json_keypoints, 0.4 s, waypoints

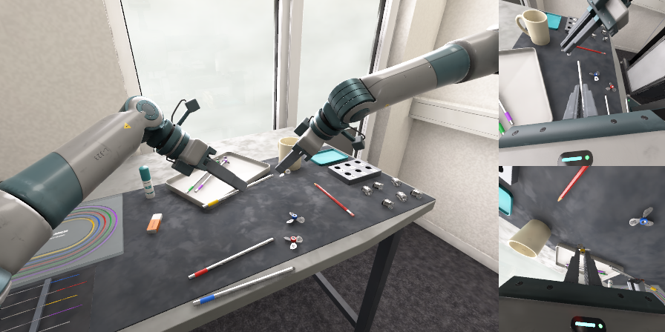R 658 -256 85, 61 14 -78, -42 89 -17, 11. L 631 -98 97, -22 -68 -69, -96 1 30, 7. Camera 197 164 409, 74 -49 -46, -57 -82 -3
{"right": {"points": [585.3, -272.9, 179.1, 664.6, -269.6, 87.8, 651.7, -242.3, 82.7]}, "left": {"points": [657.8, -15.6, 180.6, 618.0, -97.4, 101.1, 643.6, -97.8, 93.2]}}

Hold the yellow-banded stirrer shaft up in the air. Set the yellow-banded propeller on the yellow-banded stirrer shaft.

{"right": {"points": [601.4, -295.2, 196.3, 685.9, -292.7, 110.5, 674.8, -278.1, 102.4]}, "left": {"points": [663.1, -31.8, 202.9, 620.7, -127.8, 143.8, 635.3, -124.0, 130.6]}}
